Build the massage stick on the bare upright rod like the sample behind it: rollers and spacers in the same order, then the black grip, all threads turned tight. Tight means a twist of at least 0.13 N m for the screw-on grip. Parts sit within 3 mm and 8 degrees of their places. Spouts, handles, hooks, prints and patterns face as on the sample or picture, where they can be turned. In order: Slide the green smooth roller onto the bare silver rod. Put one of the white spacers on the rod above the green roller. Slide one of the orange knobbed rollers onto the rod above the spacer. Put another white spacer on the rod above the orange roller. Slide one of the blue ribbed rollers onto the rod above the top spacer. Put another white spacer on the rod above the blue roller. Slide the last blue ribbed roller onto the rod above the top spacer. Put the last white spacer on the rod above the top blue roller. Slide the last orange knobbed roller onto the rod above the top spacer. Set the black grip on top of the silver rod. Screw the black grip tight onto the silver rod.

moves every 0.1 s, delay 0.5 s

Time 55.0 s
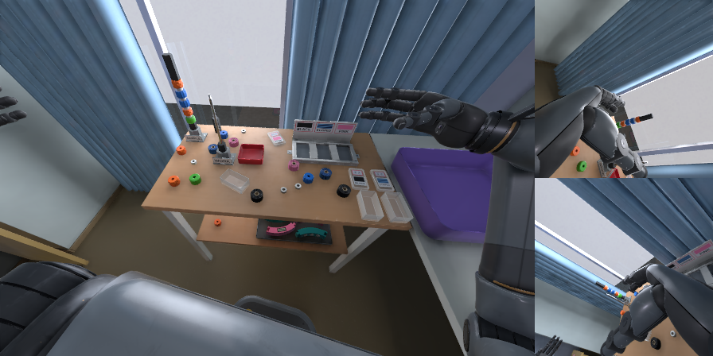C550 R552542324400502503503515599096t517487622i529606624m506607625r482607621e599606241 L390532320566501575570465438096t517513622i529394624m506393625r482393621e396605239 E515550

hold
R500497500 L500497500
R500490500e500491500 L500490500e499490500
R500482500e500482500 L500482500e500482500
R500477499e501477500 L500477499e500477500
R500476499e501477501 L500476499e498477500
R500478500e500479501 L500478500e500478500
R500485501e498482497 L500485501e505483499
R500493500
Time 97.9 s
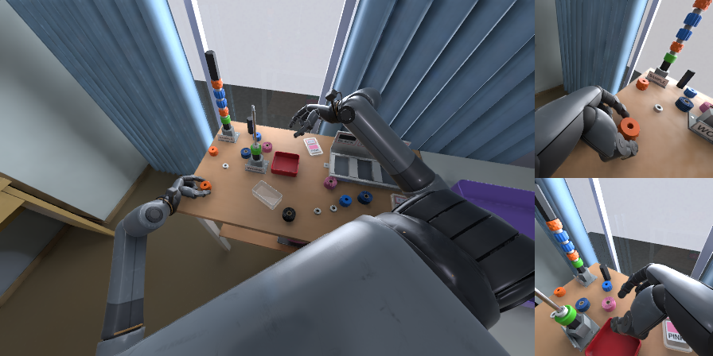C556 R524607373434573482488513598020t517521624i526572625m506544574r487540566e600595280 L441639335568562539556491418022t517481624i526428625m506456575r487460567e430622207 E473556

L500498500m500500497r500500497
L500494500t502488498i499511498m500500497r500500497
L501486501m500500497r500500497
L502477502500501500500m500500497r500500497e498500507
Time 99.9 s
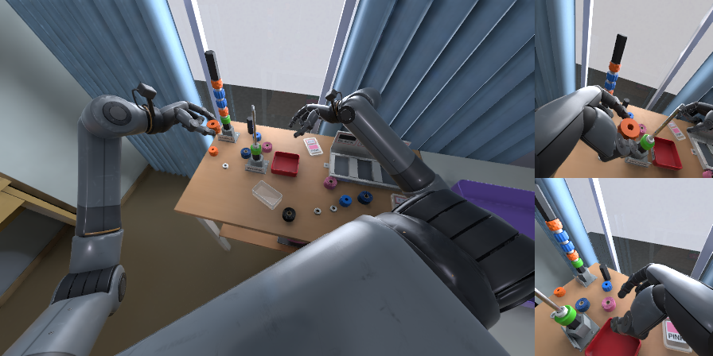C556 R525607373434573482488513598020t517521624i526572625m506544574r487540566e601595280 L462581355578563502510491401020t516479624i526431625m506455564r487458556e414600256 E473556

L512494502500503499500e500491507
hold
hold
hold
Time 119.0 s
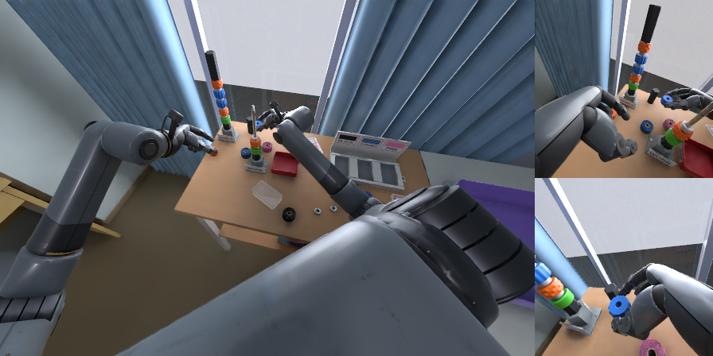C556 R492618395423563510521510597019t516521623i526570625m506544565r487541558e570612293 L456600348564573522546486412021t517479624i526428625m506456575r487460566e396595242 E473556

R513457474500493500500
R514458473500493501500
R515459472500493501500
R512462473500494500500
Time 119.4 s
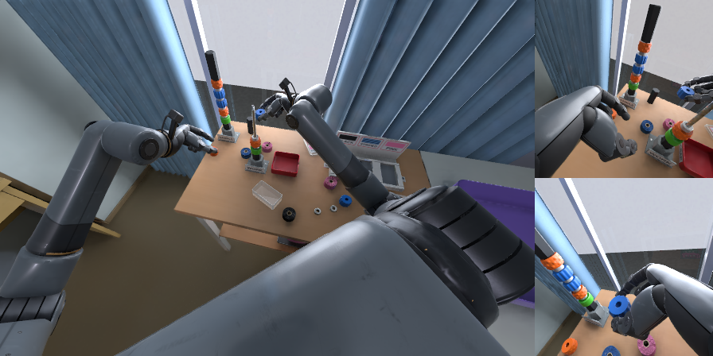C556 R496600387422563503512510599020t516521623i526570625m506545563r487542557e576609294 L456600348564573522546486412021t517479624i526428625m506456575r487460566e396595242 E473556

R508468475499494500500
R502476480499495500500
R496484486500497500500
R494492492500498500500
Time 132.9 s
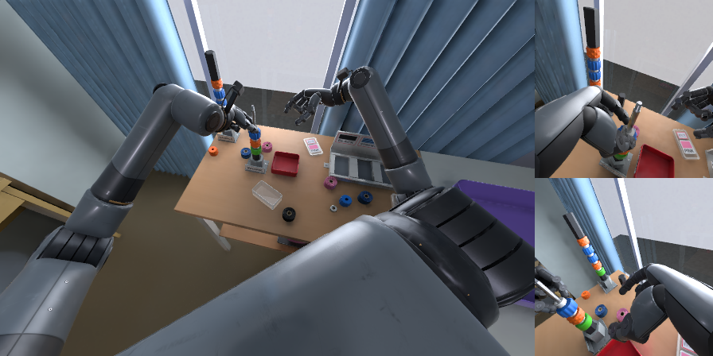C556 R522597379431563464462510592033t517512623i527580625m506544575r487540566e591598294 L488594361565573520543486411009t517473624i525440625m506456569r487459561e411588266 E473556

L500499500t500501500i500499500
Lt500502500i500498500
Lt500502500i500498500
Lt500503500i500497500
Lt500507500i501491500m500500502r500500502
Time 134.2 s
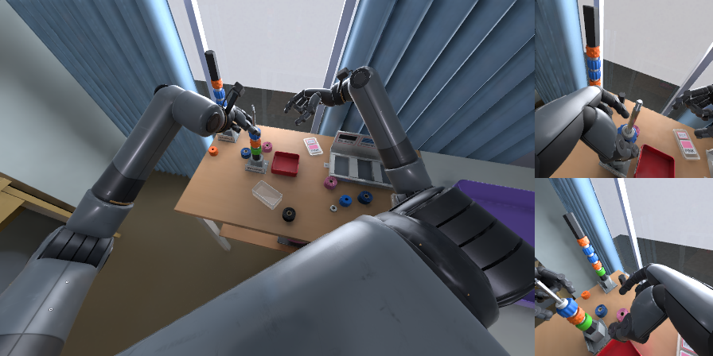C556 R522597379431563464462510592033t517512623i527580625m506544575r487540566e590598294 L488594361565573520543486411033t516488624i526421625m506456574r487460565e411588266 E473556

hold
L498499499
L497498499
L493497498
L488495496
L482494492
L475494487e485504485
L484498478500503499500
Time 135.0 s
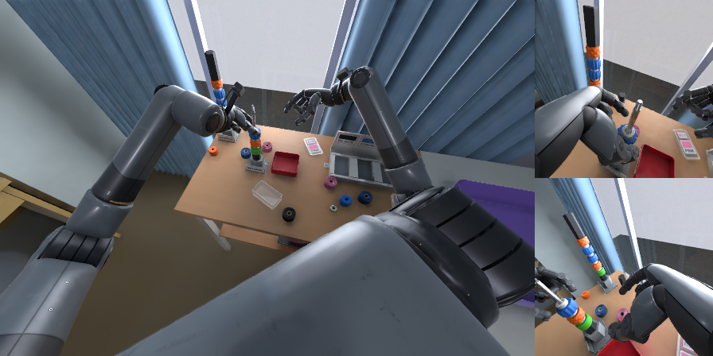C556 R522597379431563464462510592033t517512623i527580625m506544575r487540566e590598294 L488594361565573520543486411033t516488623i527420625m506456574r487460567e411587266 E473556

L504505468500505498500
L522510464501507498500
L532512465501507498500e503515486
L537513468501507498500e508516490
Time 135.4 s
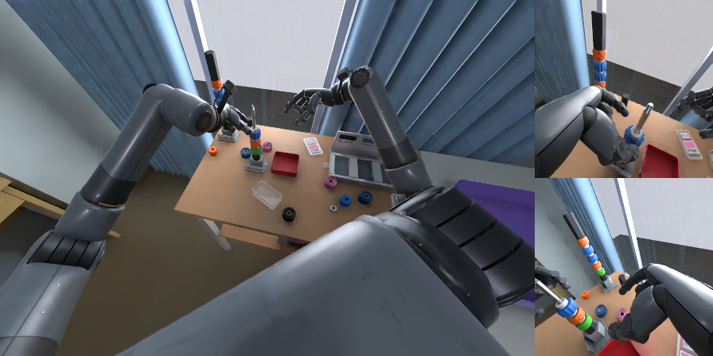C556 R522597379431563464462510592033t517512623i527580625m506544575r487540566e590598293 L483592359565573520543486411033t516488623i527419625m506456574r487460567e407587263 E473556

R501500500 L540513471501508498500e510514494
L541515473501508498500e511513497
L541516474501507498500e513512498
L541516476501507498500e515512499
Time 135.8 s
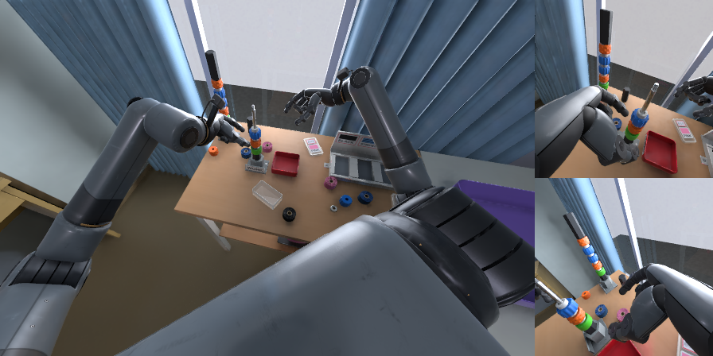C556 R522597379431563464462510592033t517512623i527580625m506544575r487540566e591598294 L485594345568571516536486408033t516488623i527419625m506456574r487460567e403593254 E473556

R499500499 L542517478501508498500e517511500
L542518480501508498500e518511501
R500500500 L543519482501507498500e520510502
L543521486501507498500e520508504
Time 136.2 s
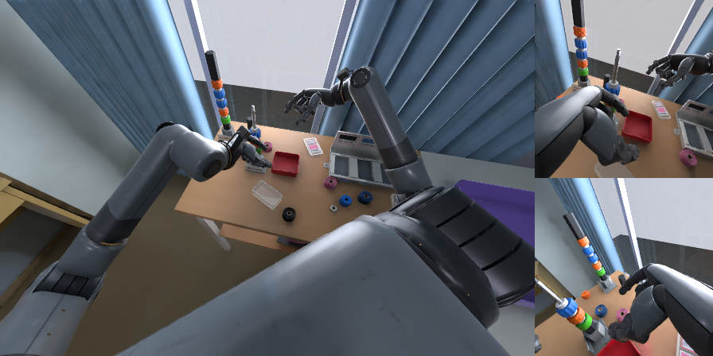C556 R522597379431563464462510592033t517512623i527580625m506544575r487540566e591598294 L502600332572569509525487404033t516488623i527419625m506456574r487460567e408599252 E473556

L543523489501507497500e516499512
L542525492501507497500e517497515
L542527496501507498500e523501512
L539526500501506498500e526503508
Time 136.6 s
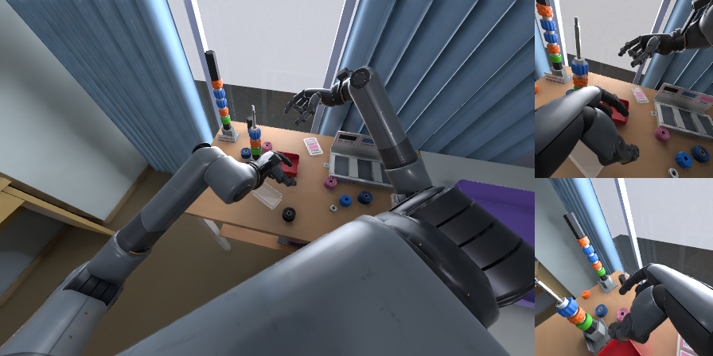C556 R522597378431563464462510592033t517512623i527580625m506544575r487540566e591599293 L518607323574567503515488402033t516488623i527419625m506456574r487460567e414603252 E473556

L533524502501505498500e524501507
L524520503501504499500e519500505
L516515504501503499500
L509509503
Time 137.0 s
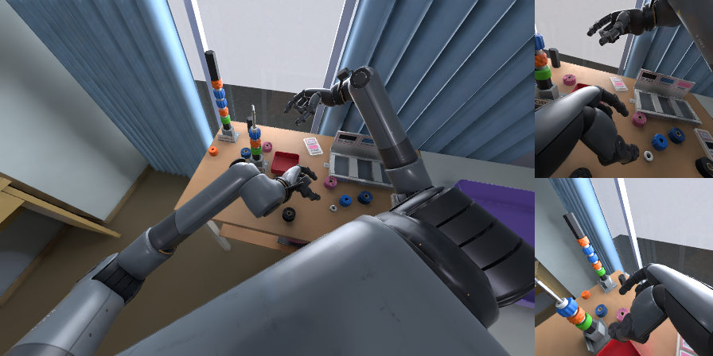C556 R522597379431563464462510592033t517512623i527580625m506544575r487540566e591598294 L537617318576564496504489401033t516488623i527419625m506456574r487460567e422604256 E473556

L503503501500500500500
hold
hold
hold
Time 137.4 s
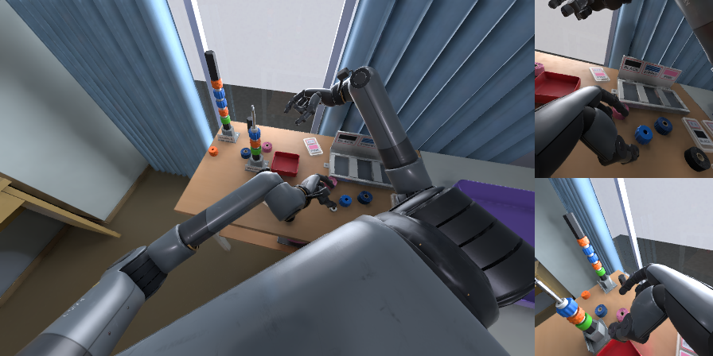C556 R522597379431563464462510592033t517512623i527580625m506544575r487540566e590599293 L552628318577563490495490401033t516488623i527419625m506456574r487460567e433605260 E473556

hold
L507503501
L514507503e511496508
L519510503e513491513
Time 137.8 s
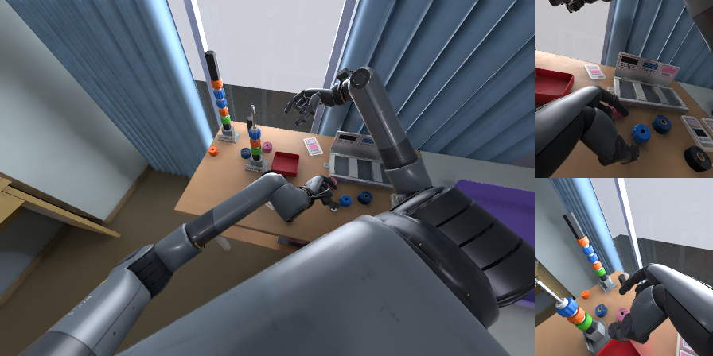C556 R522598379431563464462510592033t517512623i527580625m506544575r487540566e591599293 L554630319577563489494490401033t516488623i527419625m506456574r487460567e434605260 E473556

L519513502e514489513
L517514501e513489512
L513513500e511490511
L509511500e508493508
L506509500e506495505
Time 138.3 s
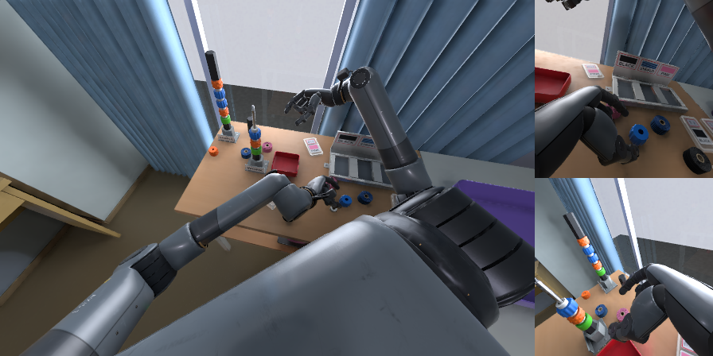C556 R522597379431563464462510592033t517512623i527580625m506544575r487540566e591598294 L558632319577563489494490401033t516488623i527419625m506456574r487460567e439603263 E473556

L503505500
L501504500
hold
hold
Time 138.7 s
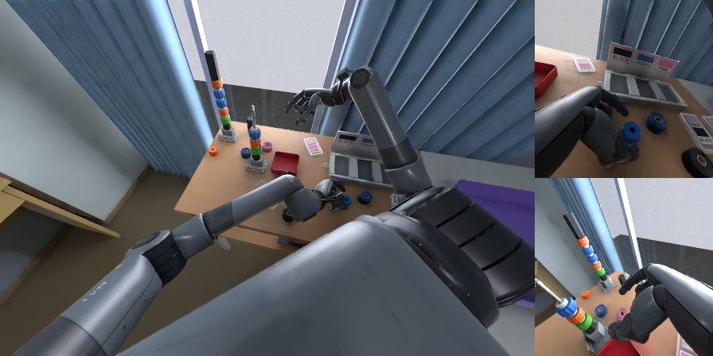C556 R522597379431563464462510592033t517512623i527580625m506544575r487540566e590598293 L565637320577563489494490401033t516488623i527419625m506456574r487460567e443599267 E473556

hold
Lt500494500i499505499
hold
Li499505500
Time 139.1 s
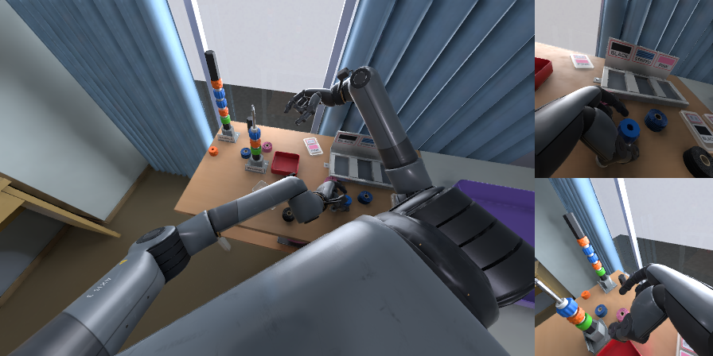C556 R522597379431563464462510592033t517512623i527580625m506544575r487540566e590598294 L566640320577563489494490401033t516488623i527419625m506456574r487460567e445598268 E473556

Lt500496500i499504500
Li499504500
Lt500497500i499505500
Lt500497500i499504500
Lt500501500i500501500
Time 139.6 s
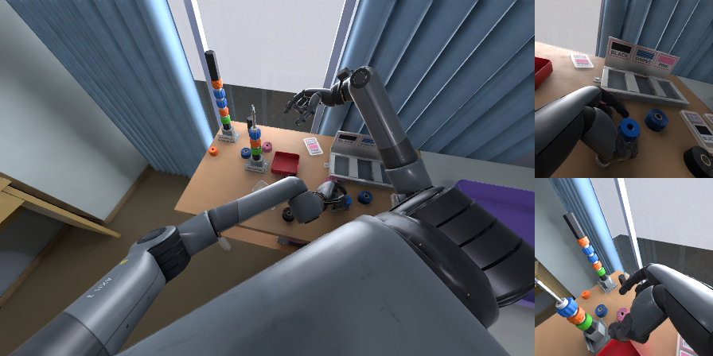C556 R522597379431563464462510592033t517512623i527580625m506544575r487540566e591598294 L566640320577563489494490401026t516483623i526424625m506456574r487460567e445598268 E473556

Lt501496500i500503499r500500499
Lt501492499i499507498m500500497r500500497
Lt501489498i499509498
Lm500500497r500500497
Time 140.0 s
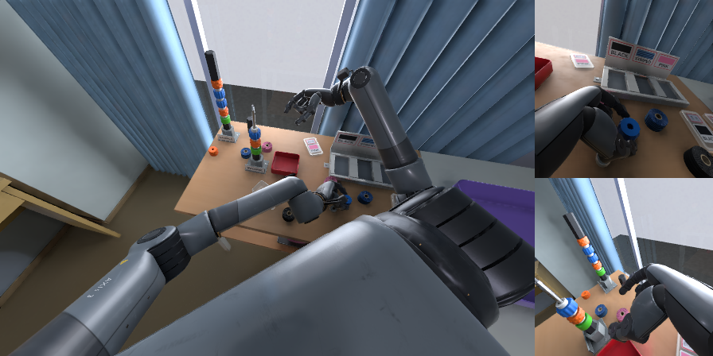C556 R522597379431563464462510592033t517512623i527580625m506544575r487540566e591598294 L566640320577563489494490401021t516480623i526428625m506456574r487460567e445598268 E473556

L500497500t501490498i499510498m500500497r500500497
L498493501m500500497r500500497e496494505
L494487502t502491499m500500497r500500497e492488510
L490481504m500500497r500500497e487482514
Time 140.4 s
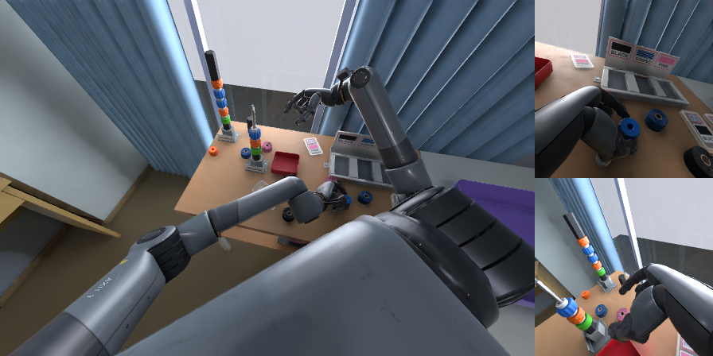C556 R522597379431563464462510592033t517512623i527580625m506544575r487540566e591598294 L566640320577563489494490401020t517479623i526430625m506456573r487460565e445598268 E473556

L484474506500498500500e481476517
L476470509500496500500m500500497r500499498e474469518
L469469511500495500500e470474512
L463470513500493500500e468484503
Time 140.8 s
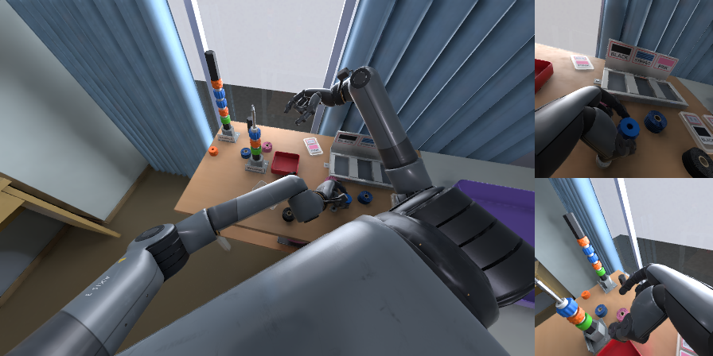C556 R522597379431563464462510592033t517512623i527580625m506544575r487540566e590599294 L566638320577563489494490401019t516478623i526430625m506456569r487460561e444597269 E473556

L460470513500492500500t502490498m500499498r500499499
L459470513500492500500
L460472513500493500500
L458472514500493500500
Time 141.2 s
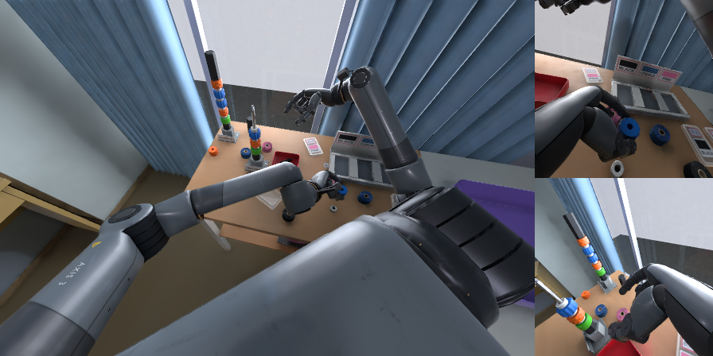C556 R522597379431563464462510592033t517512623i527580625m506544575r487540566e590599293 L557627323577563492498490400019t516479623i526430625m506456565r487459558e436587276 E473556

L458472514500492500500
L459472513500492500500
L459472513500492500500
L459472513500492500500
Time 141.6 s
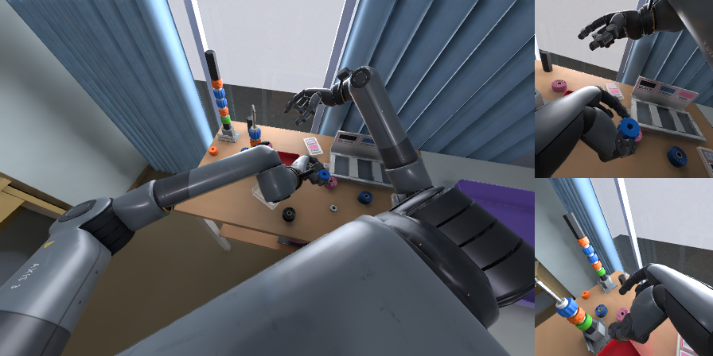C556 R522597379431563464462510592033t517512623i527580625m506544575r487540566e591598294 L540614329578563502510490401020t516479623i526430625m506455563r487458557e422581276 E473556

L459472513500493500500
L459472513500493500500
L459471514500492500500
L460470514500492500500
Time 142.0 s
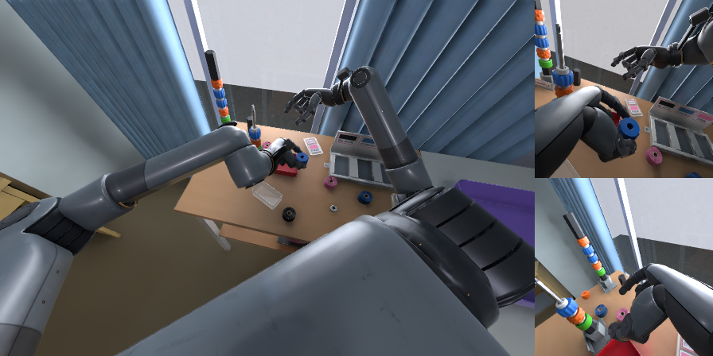C556 R522597379431563464462510592033t517512623i527580625m506544575r487540566e591598294 L522602336577563511522490403020t516479623i526430625m506455563r487458557e409574272 E473556

L460470514500492500500
L460470514500492500500
L465471513500493500500
L472473513500494500500
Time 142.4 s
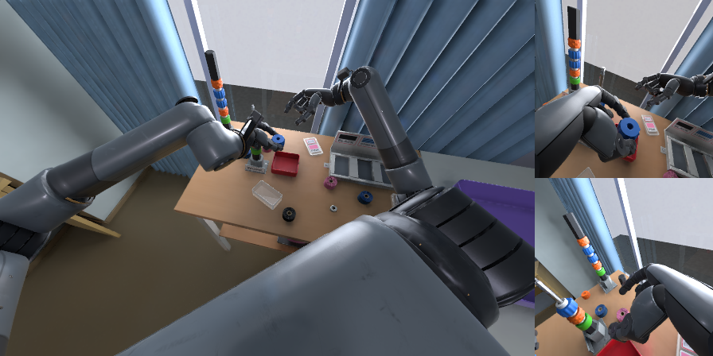C556 R522597379431563464462510592033t517512623i527580625m506544575r487540566e591598294 L501588343575563521534490407020t516479623i526430625m506455563r487458557e396565266 E473556

L481478513500495500500
R500500500 L489484511500496500500
L495490507500497500500
L498496503
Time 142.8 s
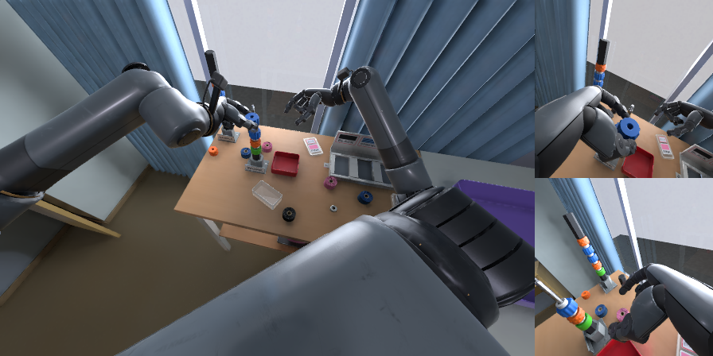C556 R522597379431563464462510592033t517512623i527580625m506544575r487540566e591598294 L486576349572563529544491411020t516479623i526430625m506455563r487458557e391560262 E473556

hold
hold
L506500503
L512500507
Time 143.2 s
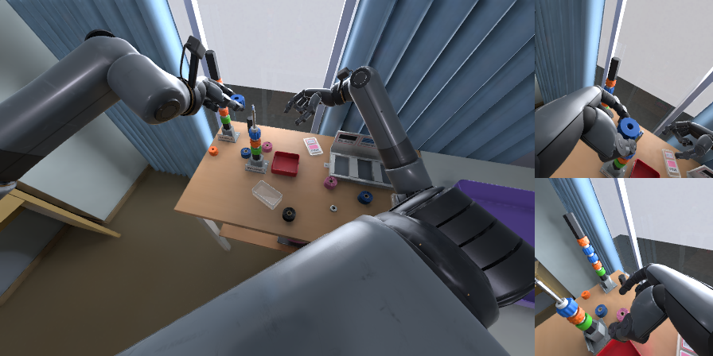C556 R522597378431563464462510592033t517512623i527580625m506544575r487540566e591598293 L479567354570563534550490414020t516479623i526430625m506455563r487458557e389554261 E473556

L517501511
L518502512
R501500500 L516503509500500500500
R500500500 L511504506e509505508
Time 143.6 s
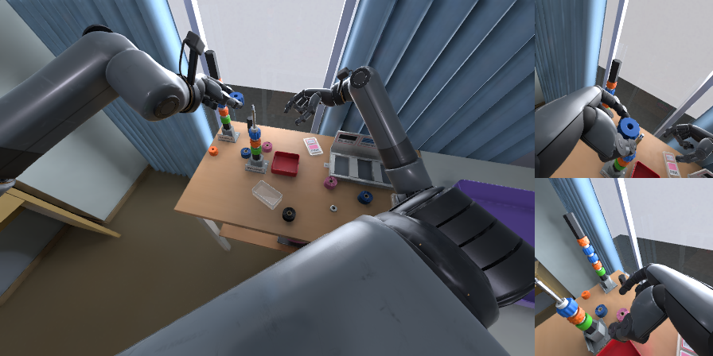C556 R522597379431563464462510592033t517512623i527580625m506544575r487540566e591598294 L479567354570563534551490414020t516479623i526430625m506455563r487458557e389554261 E473556

L506505503
L502506501
L500508500
L500508500
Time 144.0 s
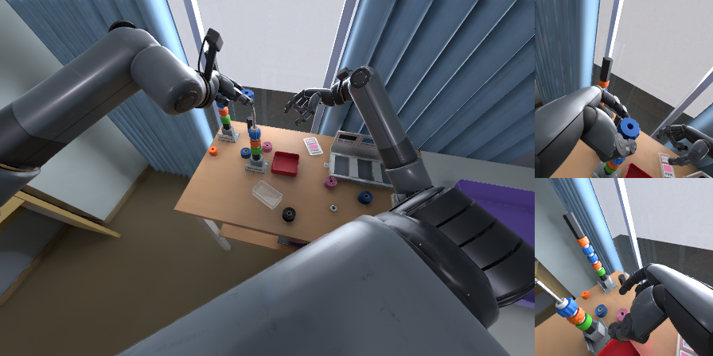C556 R522597378431563464462510592033t517512623i527580625m506544575r487540566e590598293 L486568359570563534551490414020t516479623i526430625m506455563r487458557e394554267 E473556

L500509500500499500500
L500510500500498500500
L500511499500498500500
L500513499
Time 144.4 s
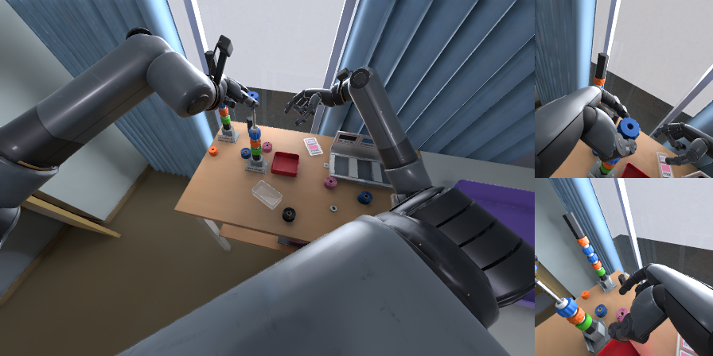C556 R522598379431563464462510592033t517512623i527580625m506544575r487540566e591599293 L488571360570563534551490414020t516479623i526430625m506455563r487458557e397556269 E473556

L500520500500498500500
L500525500
L500523499500498500500
L500520499500498500500t503490499r500499499
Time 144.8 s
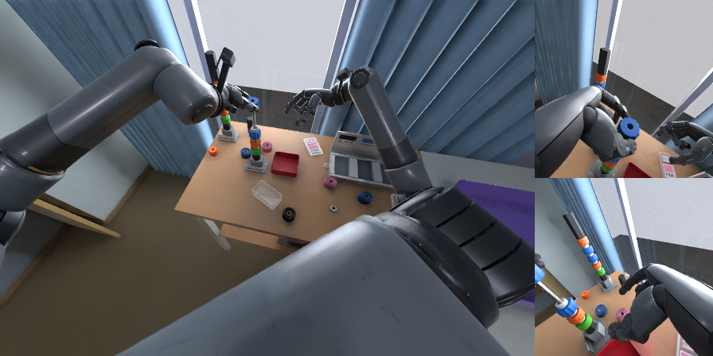C556 R522598379431563464462510592033t517512623i527580625m506544575r487540566e590599293 L488575360569563535552490415020t516479623i526430625m506455563r487458557e397557269 E473556

L501516499500498500500
L501513499500498500500
L500509500
L499504500
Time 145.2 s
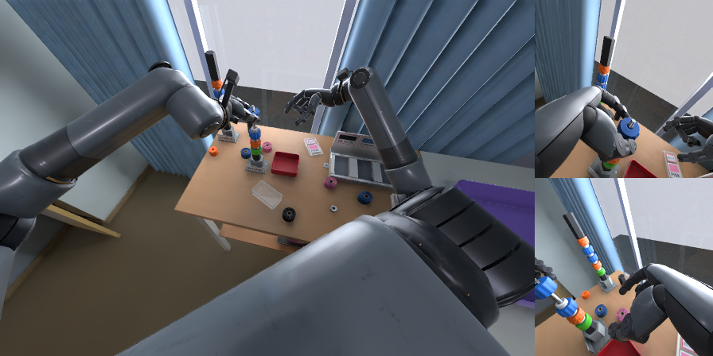C556 R522598379431563464462510592033t517512623i527580625m506544575r487540566e590599293 L488584360569563537554490417020t516479623i526430625m506455563r487458557e397561269 E473556

hold
L500500500
hold
hold
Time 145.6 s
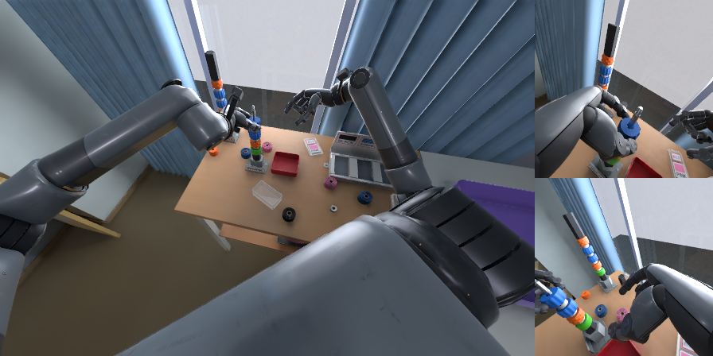C556 R522598379431563464462510592033t517512623i527580625m506544575r487540566e590599293 L489590360568563539556490418020t517479624i526430625m506455563r486457556e398565268 E473556

Lt501492499i499507499
Lt501497500i500503500
Lt500501500i500499500
Lt500502500
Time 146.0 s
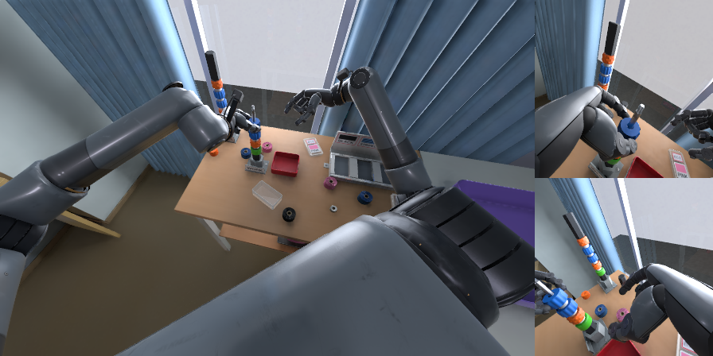C556 R522598379431563464462510592033t517512623i527580625m506544575r487540566e591599294 L488591360568563539557490418020t517479624i526430625m506455563r486457556e398565268 E473556

Lt500502500i500499500
Lt500502500i500498500
Lt500505500i500495500m500500502r500501502
Lm500500506r500501505
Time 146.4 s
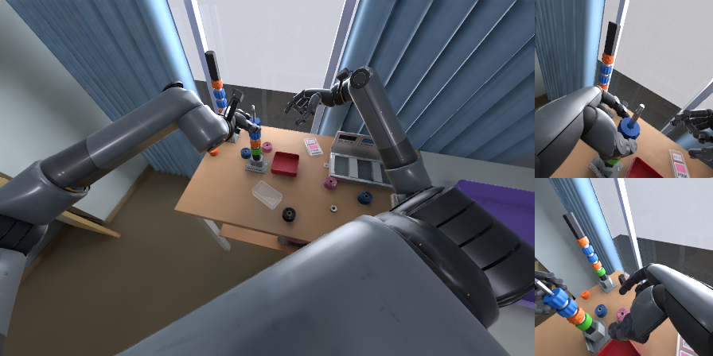C556 R522598379431563464462510592033t517512623i527580625m506544575r487540566e591599294 L489591360568563539557490418021t517480624i526428625m506455563r486457556e398565268 E473556

Lt500503500m500502507r500501505
Lm500501507r500501505
Lm500500505r500501505
L500499500m500499504r500501505
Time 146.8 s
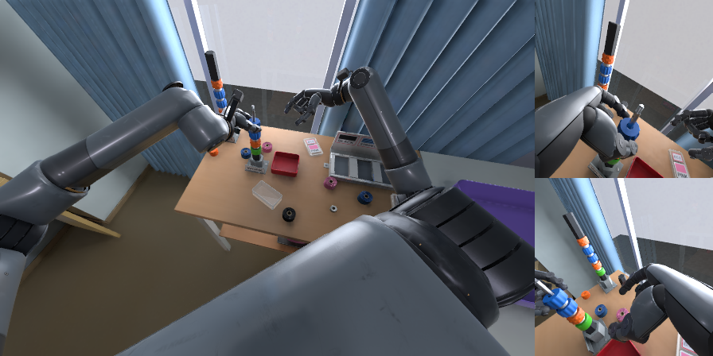C556 R522598379431563464462510592033t517512623i527580625m506544575r487540566e590599294 L489591360568563539557490418026t517483624i526426625m506455564r486457556e398565268 E473556

hold
L498498499
L495498497
L491496495
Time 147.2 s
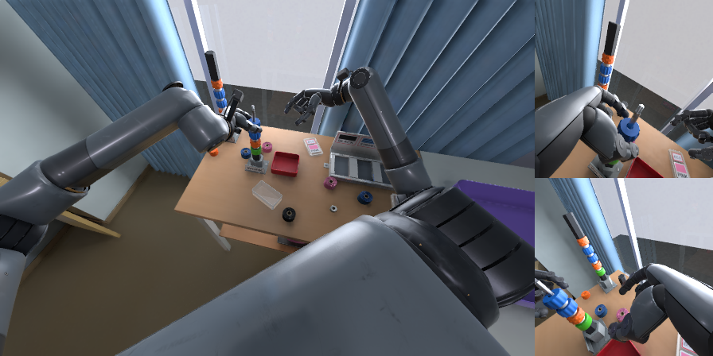C556 R522598379431563464462510592033t517512623i527580625m506544575r487540566e590599293 L488591360568563539557490418029t516485624i526423625m506457572r487459563e398565268 E473556

L487495492
L484495486
L485496479
L502504473499503501500
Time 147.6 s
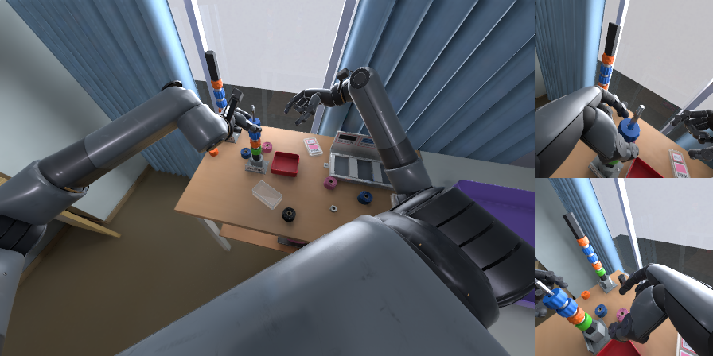C556 R522598379431563464462510592033t517512623i527580625m506544575r487540566e590599293 L487590360567563539557490418030t516486624i526423625m506456574r487459566e397565267 E473556

L522513469499507501500
L534519470499509502500
R501500500 L537521473499510502500
L537522474499511502500
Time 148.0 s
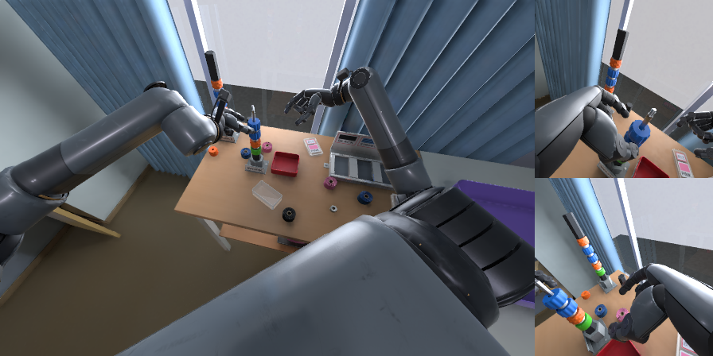C556 R522598379431563464462510592033t517512623i527580625m506544575r487540566e590599293 L482589355567563539557490418030t516486624i526423625m506456574r487459566e393564264 E473556

L536522474499511502500
L536523474498510503500
L536525475498510503500
R500500500 L536525477499511502500
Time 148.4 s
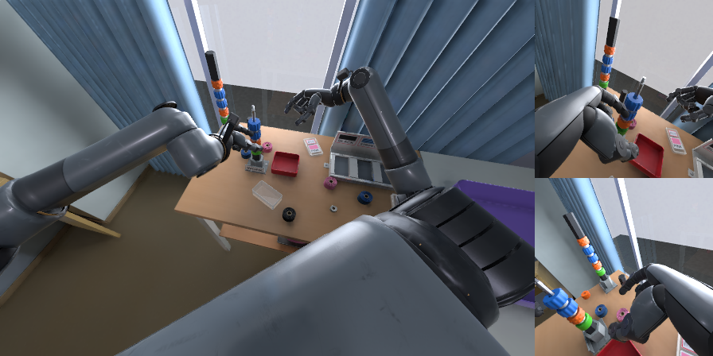C556 R522598379431563464462510592033t517512623i527580625m506544575r487540566e590599293 L493596341570565530547490412030t516486624i526423625m506456574r487459566e392567262 E473556

L536525478499511502500
L536525478499510502500
L536526479499510502500
L538527480499511502500e525515509
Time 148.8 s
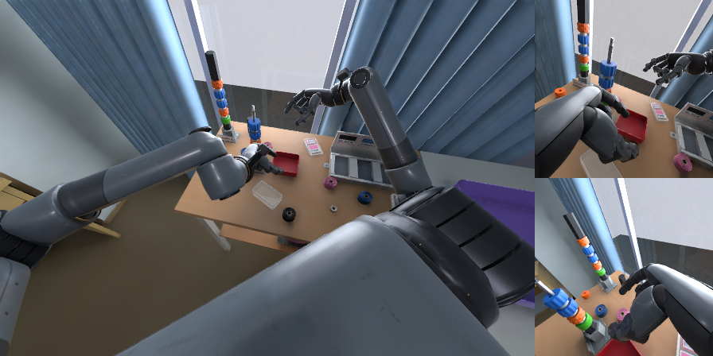C556 R522598379431563464462510592033t517512623i527580625m506544575r487540566e591599294 L507605330571568519534490407030t516486624i526423625m506456574r487459566e397571265 E473556

L536527482499510502500
L532525486499509502500
L527521490499508502500
L520516494499506501500
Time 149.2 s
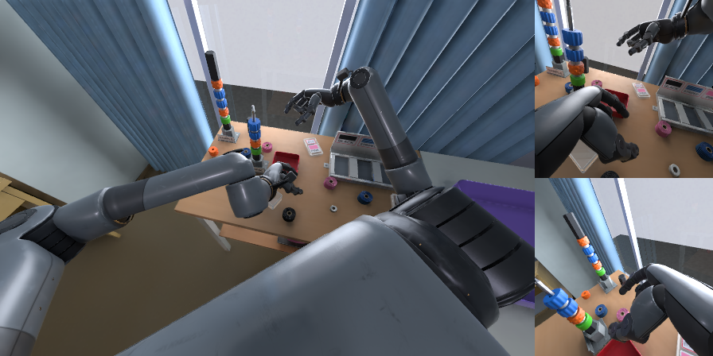C556 R522598379431563464462510592033t517512623i527580625m506544575r487540566e591599293 L525618319571570505518489402030t516486624i526423625m506456574r487459566e408577271 E473556

L513511498
L506505499500502500500
hold
hold
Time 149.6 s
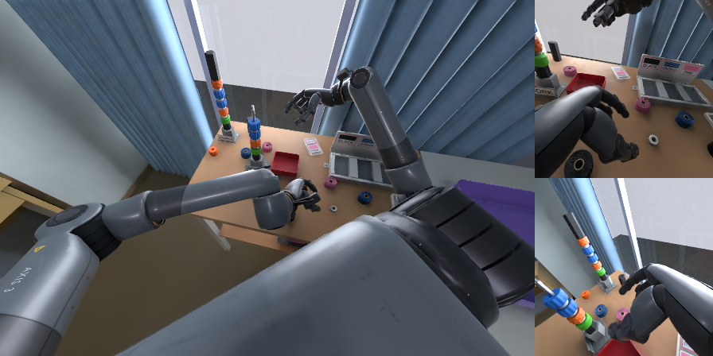C556 R522597378431563464462510592033t517512623i527580625m506544575r487540566e590599293 L538628313569572495505488401030t516486624i526423625m506456574r487459566e417581273 E473556

L500500500
L502500501t501497500i500503500
L507503501t500494500i499505500
L514506502
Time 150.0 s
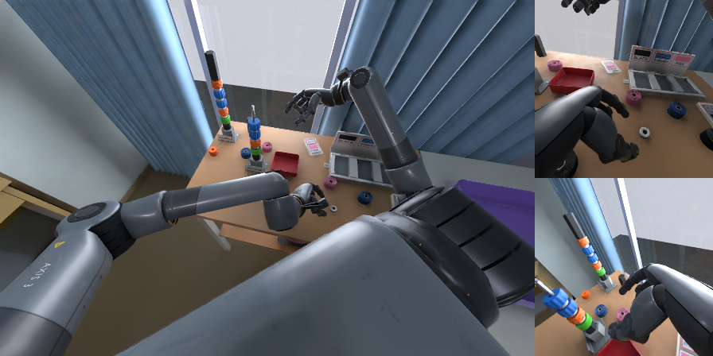C556 R522597378431563464462510592033t517512623i527580625m506544575r487540566e590599293 L543632311568573491500488401030t516486624i526423625m506456574r487459566e422583275 E473556

L518511502t500497499
L519514502t501494499i500507499m500500499r500500499
L516514501t500499500i500501500m500500501r500501500
L513513500i500499500
L510511500r500500501
